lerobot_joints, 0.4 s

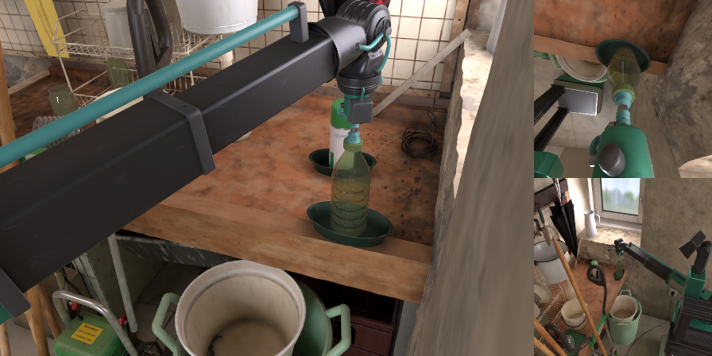R joints -65 96 198 198 0 -96 130, 417 789 975, 0 0 -100, 90 43 0, 0. Torso joints 577. Camera 529 153 1364, -33 74 -59, 93 36 -6
{"j1.pos": -65.1, "j2.pos": 96.0, "j3.pos": 197.6, "j4.pos": 197.6, "j5.pos": 0.1, "j6.pos": -96.1, "j7.pos": 129.5, "grip.pos": 0, "t1.pos": 576.6}

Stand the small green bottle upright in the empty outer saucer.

{"j1.pos": -65.1, "j2.pos": 95.7, "j3.pos": 197.3, "j4.pos": 197.3, "j5.pos": 0.1, "j6.pos": -95.8, "j7.pos": 129.5, "grip.pos": 0, "t1.pos": 576.6}
